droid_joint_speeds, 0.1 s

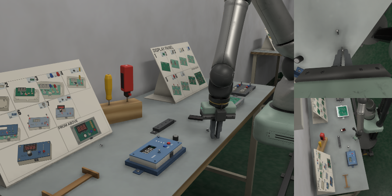R joints -35 29 27 135 -43 30 152, 239 281 14, 8 -11 -99, -80 -60 0, 8. Torso joints 486. Base. Camera -91 1180 422, 55 -79 -28, -82 -57 0

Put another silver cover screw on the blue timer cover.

[0.20, -0.09, 0.16, -0.04, 0.22, 0.01, -0.22, 1.00, 0.000, 0.000, 0.000, 0.00]
